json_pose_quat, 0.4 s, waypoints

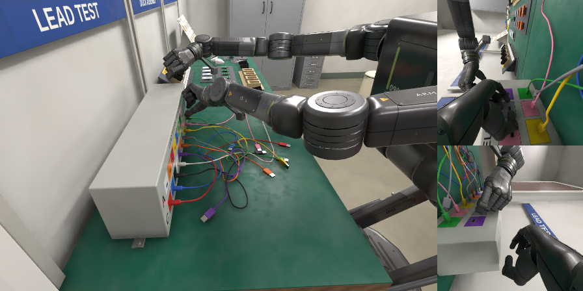R 736 -308 173, 80 29 -52, -9 92 37, 6, tips 17 31 106, 18 62 108, 6 43 74, -10 40 66, -21 39 59. L 666 -210 89, 76 -15 -63, 3 98 -20, 9, tips 17 -31 106, 18 -65 108, 7 -44 67, -10 -42 59, -22 -41 54. Base. Camera 569 512 431, -2 -83 -56, -100 4 -2
{"right": {"position": [0.736, -0.308, 0.173], "rotation": [0.450, 0.045, 0.871, 0.191], "gripper": 0.006, "thumb": [0.017, 0.031, 0.106], "index": [0.018, 0.062, 0.108], "middle": [0.006, 0.043, 0.074], "ring": [-0.010, 0.040, 0.066], "little": [-0.021, 0.039, 0.059]}, "left": {"position": [0.666, -0.210, 0.089], "rotation": [0.420, -0.027, 0.902, -0.097], "gripper": 0.009, "thumb": [0.017, -0.031, 0.106], "index": [0.018, -0.065, 0.108], "middle": [0.007, -0.044, 0.067], "ring": [-0.010, -0.042, 0.059], "little": [-0.022, -0.041, 0.054]}, "base": [0.000, 0.000, 0.000]}

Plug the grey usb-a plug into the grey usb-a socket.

{"right": {"rotation": [0.449, 0.046, 0.872, 0.190], "thumb": [0.017, 0.031, 0.107], "middle": [0.006, 0.043, 0.073]}, "left": {"position": [0.664, -0.210, 0.088], "rotation": [0.414, -0.025, 0.906, -0.090], "thumb": [0.017, -0.030, 0.106], "middle": [0.007, -0.044, 0.073], "ring": [-0.010, -0.040, 0.065], "little": [-0.021, -0.039, 0.059]}, "base": [0.000, 0.001, 0.000]}
